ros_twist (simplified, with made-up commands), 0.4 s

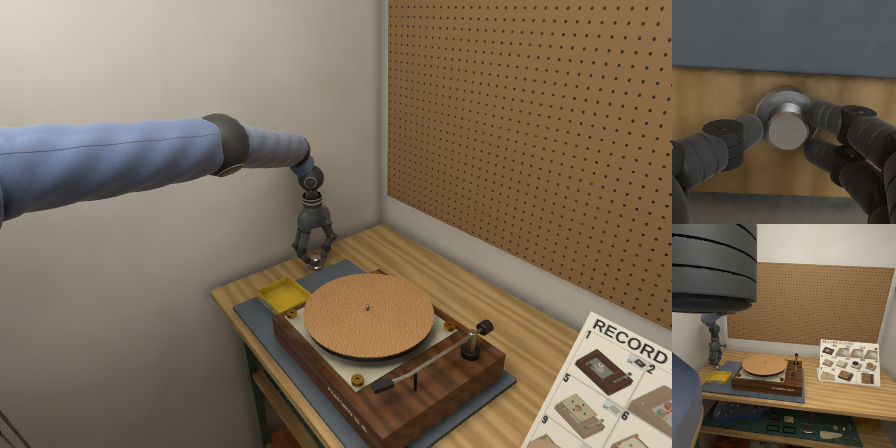R 1008 -7 41, 0 1 -100, -96 28 1, 31, tips 0 -27 177, 15 26 178, -15 26 178. Base. Camera 121 -862 796, 67 58 -47, 63 -77 -5

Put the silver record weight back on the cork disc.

twist: {linear: {x: -0.001, y: -0.002, z: -0.009}, angular: {x: 0.00, y: 0.00, z: 0.00}}
gripper: {position: 0.018}
thumb: {thumb_x: 0.000, thumb_y: 0.008, thumb_z: -0.001}
index: {index_x: 0.000, index_y: -0.014, index_z: 0.000}
middle: {middle_x: 0.000, middle_y: -0.007, middle_z: -0.001}
cmd_vel: {linear: {x: 0.000, y: 0.000}, angular: {z: 0.000}}
